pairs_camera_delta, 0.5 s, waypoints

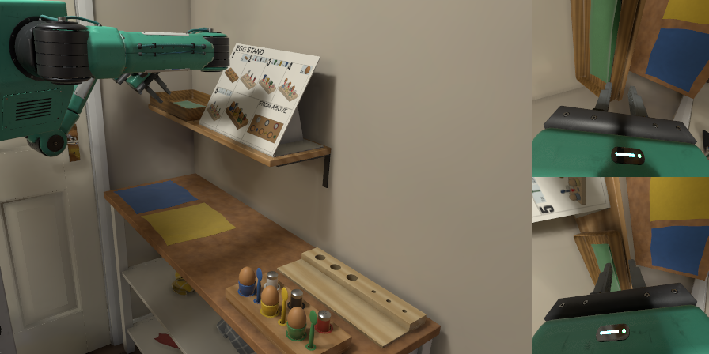R -351 -279 1582, 50 58 65, -63 75 -19, 31. L -458 -334 1717, 50 58 64, -63 75 -20, 31. Base. Camera 741, 3 -93 -35

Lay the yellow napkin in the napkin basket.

R: position x=+21 y=+108 z=-35 rotation rx=-2.8 ry=-1.1 rz=+3.4 grip=+16 | L: position x=+21 y=+108 z=-35 rotation rx=-2.8 ry=-1.4 rz=+3.3 grip=+16
